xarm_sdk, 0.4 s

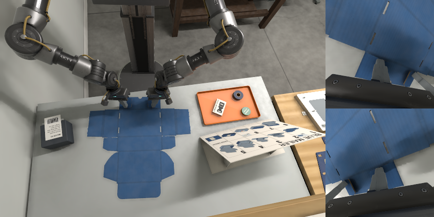R 510 -57 28, 25 26 -93, -19 -93 -31, 0. L 508 98 28, 26 -25 -93, 21 -93 31, 0. Base. Camera 862 101 910, -35 5 -94, 2 100 4
right.set_servo_cartesian([509.6, -56.6, 28.2, -161.6, -10.8, -14.9])
right.set_gripper_position(0)
left.set_servo_cartesian([507.6, 98.3, 28.5, 161.6, -10.9, 16.5])
left.set_gripper_position(0)
base.move(0.0, 0.0, 0.0)

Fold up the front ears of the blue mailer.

right.set_servo_cartesian([510.5, -50.7, 21.2, -160.8, -10.8, -15.0])
right.set_gripper_position(3)
left.set_servo_cartesian([508.4, 91.9, 20.5, 160.9, -10.6, 16.7])
